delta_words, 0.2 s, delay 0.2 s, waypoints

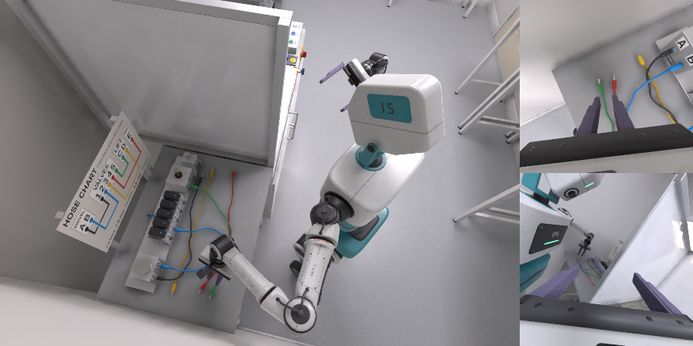R 299 890 793, -77 7 -64, -61 -39 69, 128. L -161 1168 141, -20 95 -25, -85 -5 52, 28. Base. Camera 1243, 1 89 45, 100 -1 0

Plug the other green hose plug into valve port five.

R away 1 L right 3 down 16 near 19 tipnear 1 ccw 7 tipleft 1
